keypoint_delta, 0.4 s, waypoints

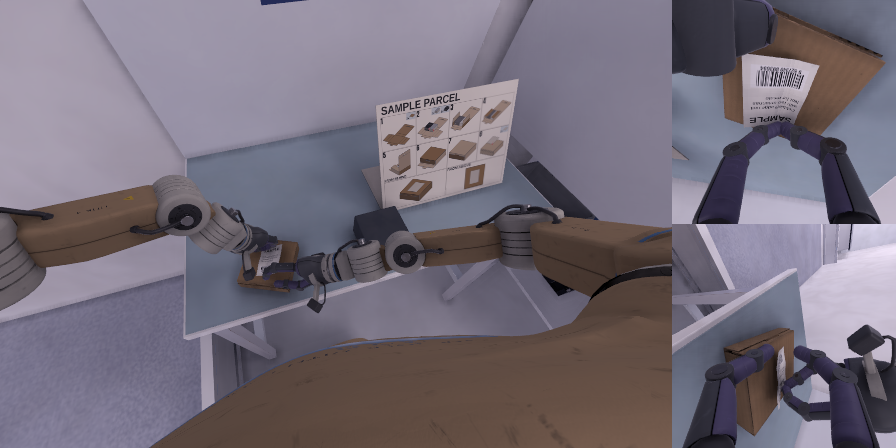R -144 574 217, -87 50 2, -49 -86 11, 22, tips 0 -20 146, 0 19 146. L -184 593 312, 8 94 34, -96 17 -23, 0, tips 0 2 143, 0 -7 146. Base. Head -18 57. Camera 645, 0 84 54, 100 0 0

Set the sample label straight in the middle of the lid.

R548478487506511498493489502t500493500i500507500 L500508500498500498498501498t500482491i500533479 B500500500 E501500
